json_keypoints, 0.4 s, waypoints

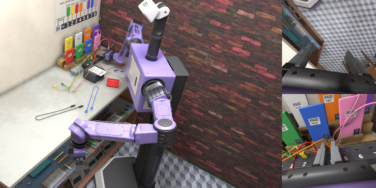R 195 -776 69, 72 -66 -21, -68 -73 0, 15. L 450 420 199, 0 0 -100, 0 100 0, 94. Base. Camera 549 1213 1215, -30 -75 -59, -95 24 18
{"right": {"points": [109.1, -696.6, 94.1, 207.1, -763.5, 69.1, 183.3, -789.1, 69.1]}, "left": {"points": [450.0, 420.3, 319.4, 450.0, 477.3, 199.4, 450.0, 363.3, 199.4]}, "base": [0.0, 0.0, 0.000]}

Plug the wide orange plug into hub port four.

{"right": {"points": [109.2, -697.2, 78.6, 202.1, -769.7, 53.5, 188.5, -784.3, 53.5]}}
